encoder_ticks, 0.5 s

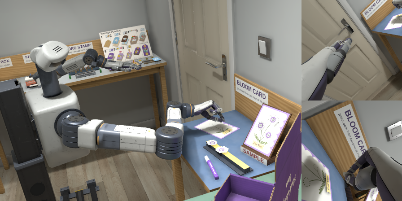R joints 78 39 -88 99 -1 -81 65, 711 -234 76, 55 -51 -67, 80 8 60, 0, tips 15 38 124, 17 52 125, 7 45 66, -10 42 59, -21 41 54. L joints 139 90 -116 128 89 -53 18, 477 301 194, 31 -14 -94, -85 40 -34, 29, tips 55 -104 74, 27 -143 97, 4 -153 102, -17 -145 97, -40 -123 85. Torso joints 552. Base. Camera -103 -1329 757, 37 85 -38, 88 -45 -13
2934,2492,1050,3174,2040,1131,2789,0,15,38,124,17,52,125,7,45,66,-10,42,59,-21,41,54,3624,3070,726,3500,3056,1450,2250,29,55,-104,74,27,-143,97,4,-153,102,-17,-145,97,-40,-123,85,552,0,0,2048

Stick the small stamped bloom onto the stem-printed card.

2887,2327,1057,2983,1959,1072,2924,0,16,44,122,17,46,123,7,45,66,-10,42,59,-21,40,54,3626,3069,728,3499,3058,1449,2250,29,55,-105,74,27,-143,97,4,-154,102,-18,-144,97,-40,-123,85,551,0,0,2048
